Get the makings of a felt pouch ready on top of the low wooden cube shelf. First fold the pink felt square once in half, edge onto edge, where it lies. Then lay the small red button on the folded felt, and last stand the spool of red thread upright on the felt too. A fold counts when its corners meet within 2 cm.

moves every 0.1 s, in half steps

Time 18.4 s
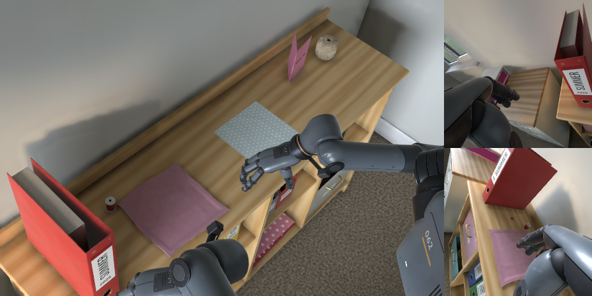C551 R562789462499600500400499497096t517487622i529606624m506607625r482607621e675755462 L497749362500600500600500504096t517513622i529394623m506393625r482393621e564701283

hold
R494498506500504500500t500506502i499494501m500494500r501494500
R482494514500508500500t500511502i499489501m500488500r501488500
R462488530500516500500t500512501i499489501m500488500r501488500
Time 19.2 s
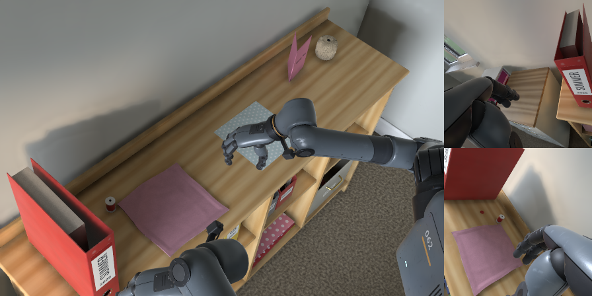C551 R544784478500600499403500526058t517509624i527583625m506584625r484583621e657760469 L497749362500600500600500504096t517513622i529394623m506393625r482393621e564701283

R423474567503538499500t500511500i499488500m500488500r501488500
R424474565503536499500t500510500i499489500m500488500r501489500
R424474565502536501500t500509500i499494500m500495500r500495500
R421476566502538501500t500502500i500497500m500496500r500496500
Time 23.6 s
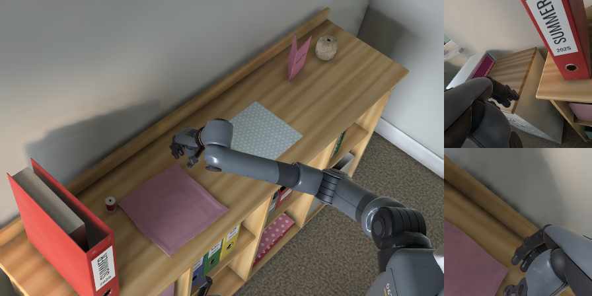C551 R508828509500600500429500570030t517523624i526570624m506570625r485570621e611808476 L497804362500600500600500504096t517513622i529394623m506393625r482393621e563756283

hold
hold
R494510501
R488520500502500501500
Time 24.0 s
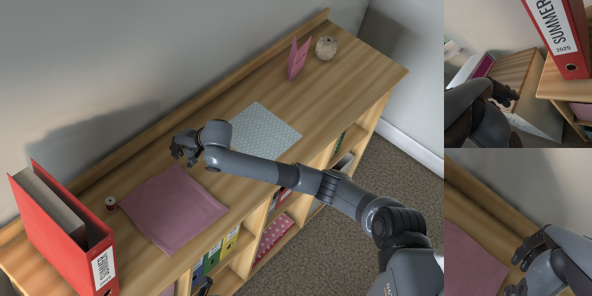C551 R508830509500600500429500570030t517523624i526570624m506570625r485570621e611808475 L497804362500600500600500504096t517513622i529394623m506393625r482393621e563756283

R483532501
R480542502502500501500
R483544501502502501500
R491542499
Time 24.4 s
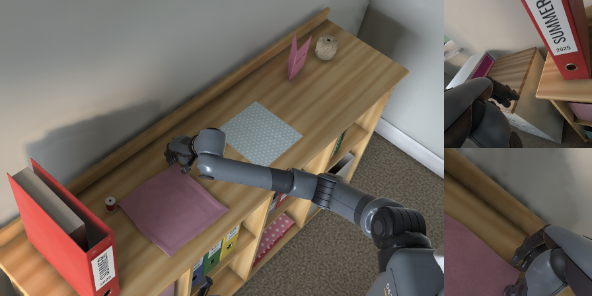C551 R504838509499600501429499571030t517523624i526570624m506570625r485570621e609810473 L497804362500600500600500504096t517513622i529394623m506393625r482393621e563756283

R496532500501500503500
R500522500
R501514498
R500508500
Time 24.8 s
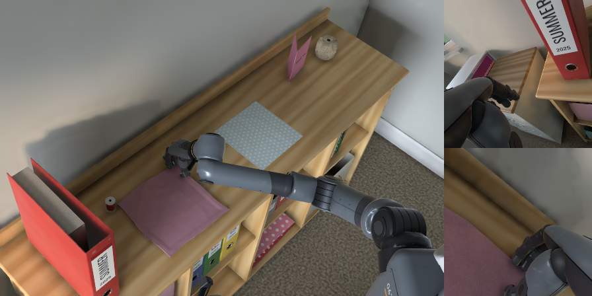C551 R503842509498600501429498571030t517523624i526570624m506570625r485570621e609811472 L497804362500600500600500504096t517513622i529394623m506393625r482393621e563756283

hold
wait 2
R503506499t500501500i500501500r500496500
R504508498t501509498i500497499m500498499r500495500
R504508498t501518495i499491498m500495498
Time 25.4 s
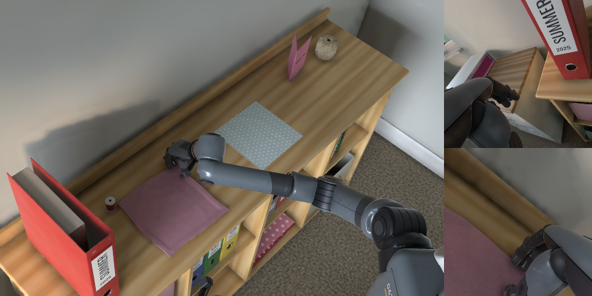C551 R504842509498600501429498571028t517525623i526570624m506570624r486567621e609811472 L497804362500600500600500504096t517513622i529394623m506393625r482393621e563756283

R504506498t503527491i499486496m500492497
R504506498t502522492i499488496m500493498r500499500
Ri499491498m500495499r500497500
R504502498t501510496m500496500
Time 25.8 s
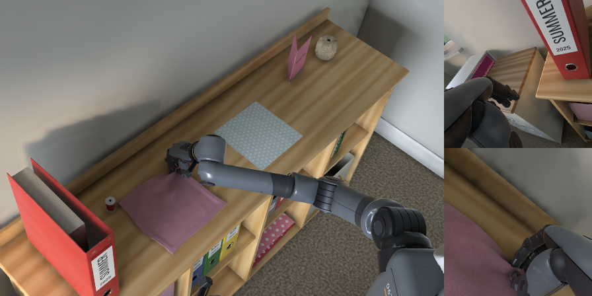C551 R504843508498600501429498571002t518543618i525561622m506563622r486565621e610812472 L497804362500600500600500504096t517513622i529394623m506393625r482393621e563756283

R504502498t501511496i499491498m500496500r500497500
R502502497t502512496i499490497m500495500r500497500
R502502497t502513495i499489497m500495499r500496500
Rt502514494i499488496m500494498
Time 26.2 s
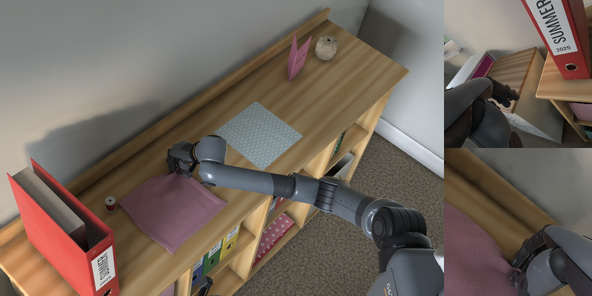C551 R505843508498600501429498571000t518544619i525561623m506561623r486560621e611812472 L497804362500600500600500504096t517513622i529394623m506393625r482393621e563756283

R504502498i499487496m500494498r500497500
R505496496t502515494
R510486492r500498500
R518468486t502516493i499486495m500494498
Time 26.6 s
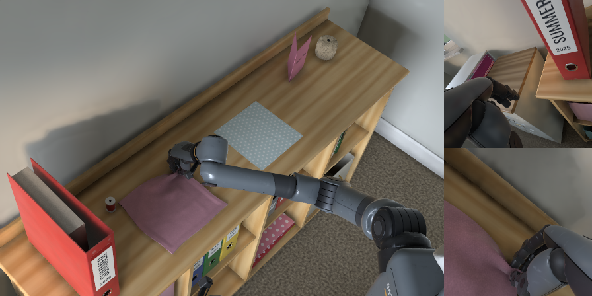C551 R505842507498600501429498571000t518544620i525560624m506560623r486558621e612812472 L497804362500600500600500504096t517513622i529394623m506393625r482393621e563756283

R524454480t502516493m500493498r500498500
R532448475
R538450470i499485495
R542454463t502517492m500493497r500499500
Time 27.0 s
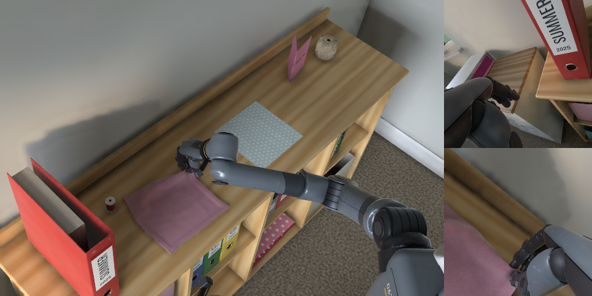C551 R511832503498600502429497571000t518544620i525560624m506559624r487556621e617813474 L497804362500600500600500504096t517513622i529394623m506393625r482393621e563756283

R547462459
R550478458t502518492i499485494m500492497r500499500e538506503
R550492458501500498500
R549508460r500499500
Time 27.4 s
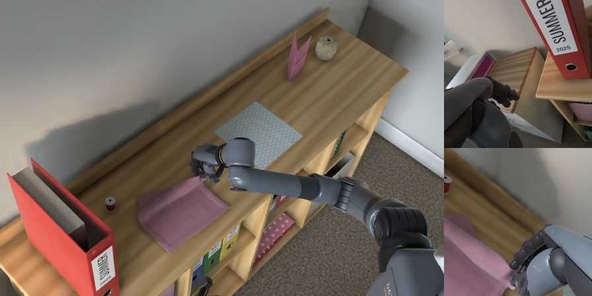C551 R523826493498600502429497571000t518544621i525559624m506559624r487555621e625814474 L497804362500600500600500504096t517513622i529394623m506393625r482393621e563756283

R544518464t502519491i499484494
R533518474
R521512482500500500500r500499500
R508504491m500492497
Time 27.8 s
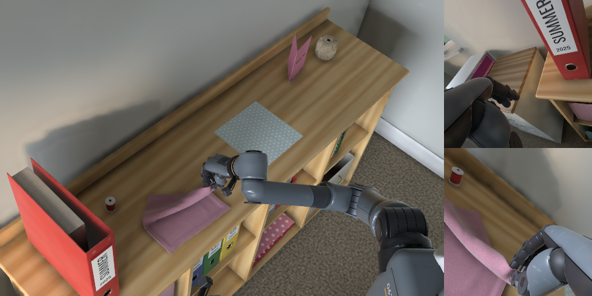C551 R530829487498600503429497571000t518544621i525559625m506559624r487554621e633817472 L497804362500600500600500504096t517513622i529394623m506393625r482393621e563756283

R504502498
hold
R500500500
Rm500492496
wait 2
R504510498504500505500
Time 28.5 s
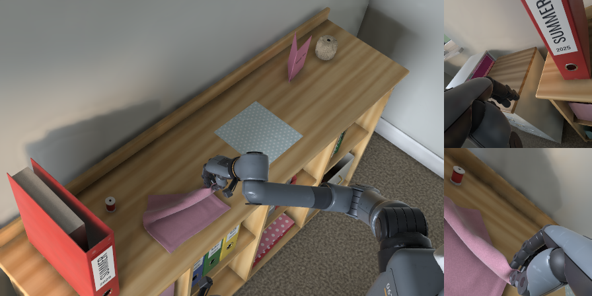C551 R531829486498600502429497571000t518544621i525559625m506558624r487553621e633817472 L497804362500600500600500504096t517513622i529394623m506393625r482393621e563756283

R510520495507502507500
R515530491509504508500
R514534490507502507500
R510532492504500505500
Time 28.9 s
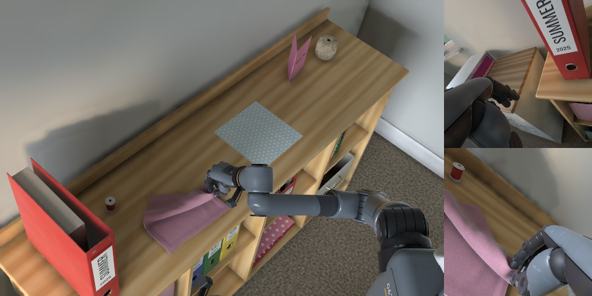C551 R533835485493599508431489572000t518544621i525559625m506558624r487553621e639820469 L497804362500600500600500504096t517513622i529394623m506393625r482393621e563756283

R506524494
R502514497t501511495i499490496m500497498r500504500
Rt500492501i500504499m500508500r499514501
Rt499477503i501514500m500515500r498519500
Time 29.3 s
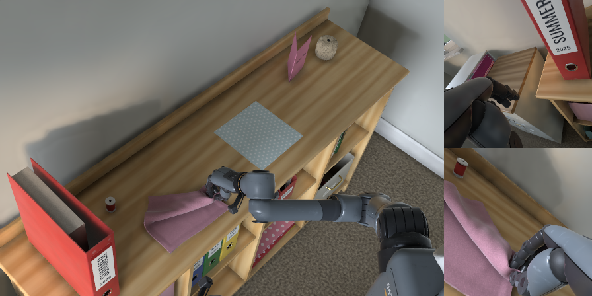C551 R533838484492599509431488571001t518543621i525560624m506560624r486558621e642820468 L497804362500600500600500504096t517513622i529394623m506393625r482393621e563756283

Rt499474503i501516500m500516500r499513499
Rr499508499
Rt500492500i500505500m500504500r500505500
Rt500498500i500501500
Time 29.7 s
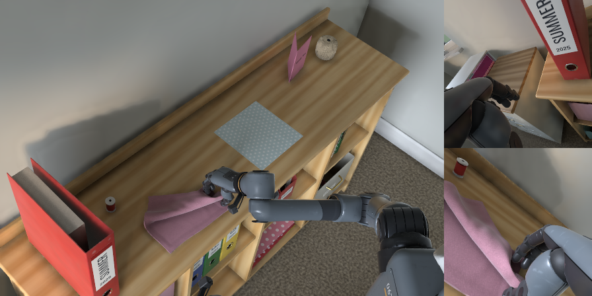C551 R533838484492599509431488571040t517519624i526575624m506575624r485572621e641820468 L497804362500600500600500504096t517513622i529394623m506393625r482393621e563756283

hold
Rr500501500
hold
R499496502498500499500
R497488505498498496500
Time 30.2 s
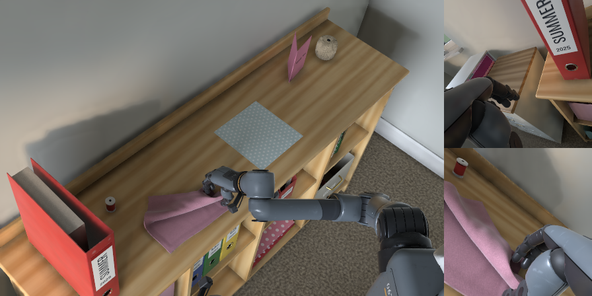C551 R533838485492599508431489571041t517518624i526575624m506576624r485575621e641820468 L497804362500600500600500504096t517513622i529394623m506393625r482393621e563756283

R490474508493490493500
R484462511490484489500
R473462509490478489500e462474530
R462470504493472493500
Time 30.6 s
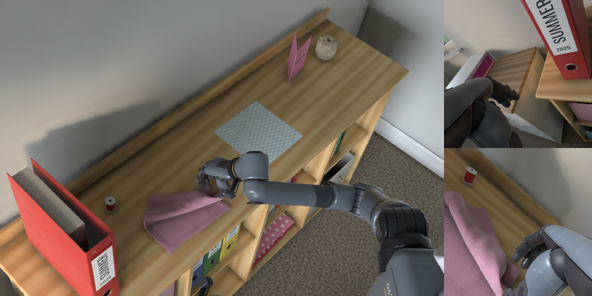C551 R529831486499600501421498561041t517518624i526575624m506576624r485575621e635817473 L497804362500600500600500504096t517513622i529394623m506393625r482393621e563756283

R454480502496466495500
R447490498498462499500
R446498497499462502500
R446500497499462502500
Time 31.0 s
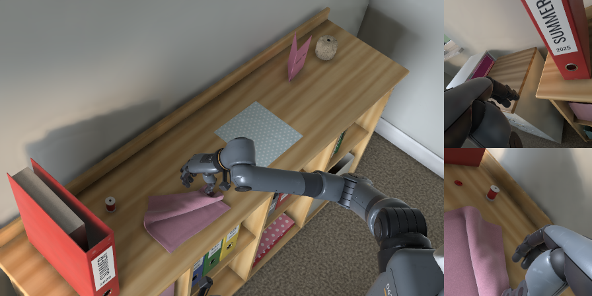C551 R518829486501600500407501537041t517518624i526575624m506576624r485575621e627812476 L497804362500600500600500504096t517513622i529394623m506393625r482393621e563756283

R444498495501462503500
R444498495501462503500
R444498495499462502500
R444498495499462502500
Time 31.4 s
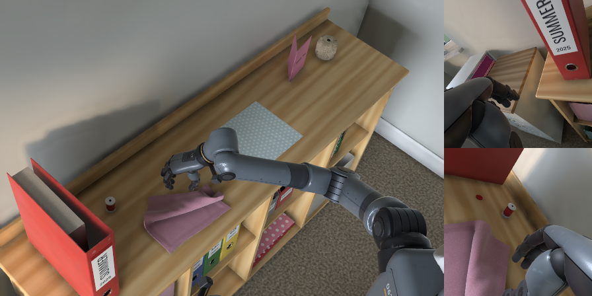C551 R506829485500600500400501510041t517518624i526575624m506576624r485575621e617808478 L497804362500600500600500504096t517513622i529394623m506393625r482393621e563756283

R447500495500464500500
R451500495500466500500
R462498497501474503500
R473498497501482503500
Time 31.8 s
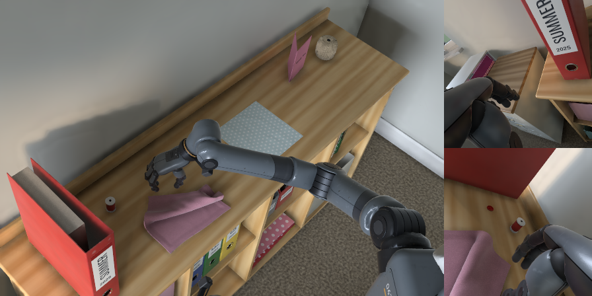C551 R496829484500600500401500487041t517518624i526575624m506576624r485575621e606803477 L497804362500600500600500504096t517513622i529394623m506393625r482393621e563756283

hold
R497498501
hold
hold
R498514496499498502500
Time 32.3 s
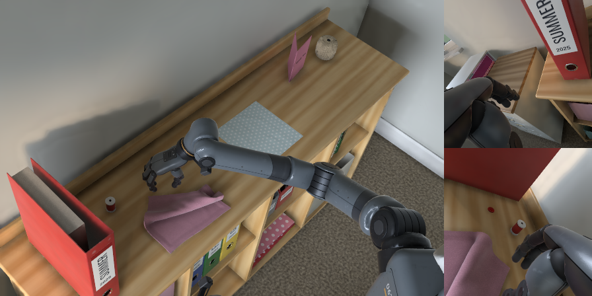C551 R495829484500600500401500485041t517518624i526575624m506576624r485575621e604803477 L497804362500600500600500504096t517513622i529394623m506393625r482393621e563756283

R494530494
R494546494499498502500
R494554494501496503500
R498552496
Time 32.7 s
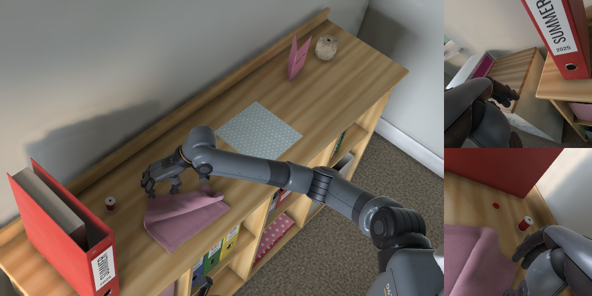C551 R494837483499600500402499483041t517518624i526575624m506576624r485575621e604806475 L497804362500600500600500504096t517513622i529394623m506393625r482393621e563756283

R498536499
R500522500
R501510498
Rt500501500
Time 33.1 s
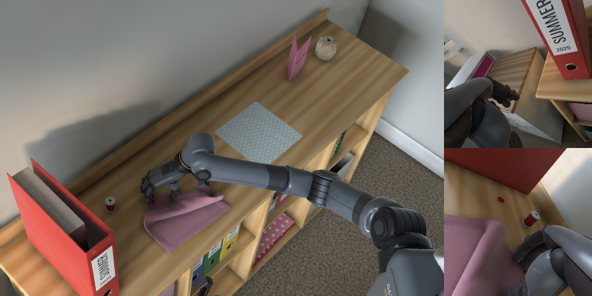C551 R494842483498600500402498482041t516518624i526575624m506575624r485575621e605807474 L497804362500600500600500504096t517513622i529394623m506393625r482393621e563756283

R500508500
hold
Rt501501500
Rt501503500i500498500m500498500r500497500
R502506501t501505499m500499500r500495500
R504506500t501513498i500494499m500497500
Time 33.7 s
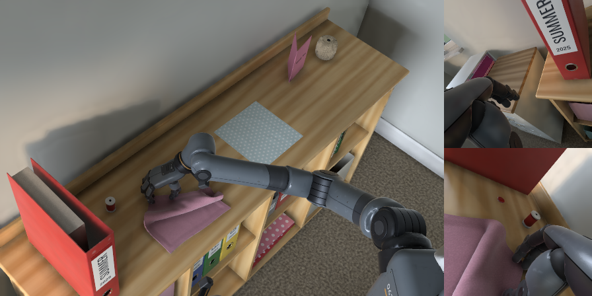C551 R494842483498600500402498482038t517519623i526574624m506574624r485573621e605807474 L497804362500600500600500504096t517513622i529394623m506393625r482393621e563756283

R504506500t502523495i499488498m500494499r500497500
R504506500t502527493i499485497m500492498r500498500
R506506501t502521493i499487497m500492498r500496500
Rt501513496i499490498m500493499r500495500 L500500500
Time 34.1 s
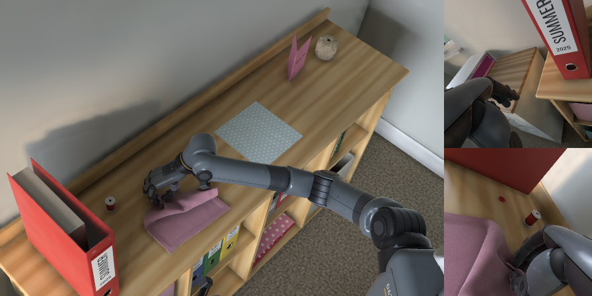C551 R494843483498600500402498482005t518543618i525563623m506567622r485569621e606808474 L497804362500600500600500504096t517513622i529394623m506393625r482393621e563756283

R506502501i499490497m500494499r501494500
R506502501t501509497i499489497m500494499r500495500
R506504501t502510496i499488497m500494499r500496500
R506504501t502511496i499487497m500494499r500497500
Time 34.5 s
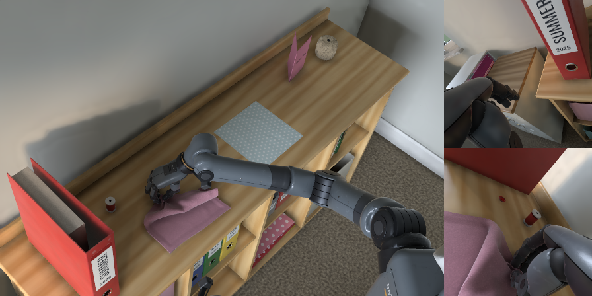C551 R495843483498600500402498482001t518545618i525562623m506563623r486562621e607808474 L497804362500600500600500504096t517513622i529394623m506393625r482393621e564756283

Ri499487496m500494499r500497500
R506504501t502513495i499486495m500495499r500497500
Rt502514494i499485495m500495499r500497500
R505506503m500495499r500497500
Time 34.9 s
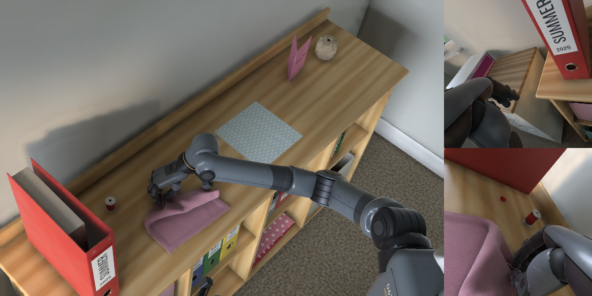C551 R496842483497600500402498482000t518545619i525562624m506560623r486559621e607808474 L497804362500600500600500504096t517513622i529394623m506393625r482393621e563756283

R505506503t502514494i499484495m500494499
R504504500t502515493m500494498r500498500
R504496493501498498500i499484494m500494498r500498500
R505484484503494499500t502516493i499483494m500493498
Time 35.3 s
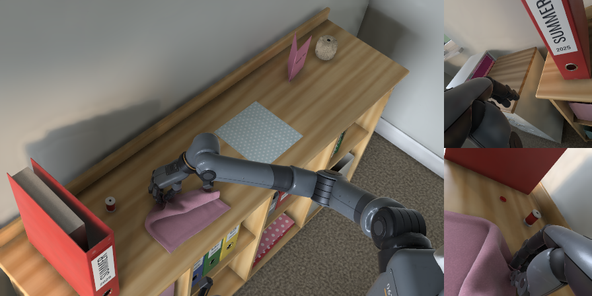C551 R496842483498600500402498482000t518544620i525561625m506558624r487556621e608808475 L497804362500600500600500504096t517513622i529394623m506393625r482393621e563756283

R507462469506486501500
R510446457510482504500t502517493r500499500
R512448446512478503500t502518492i499483493r500498500
R513460442512474503500m500493497
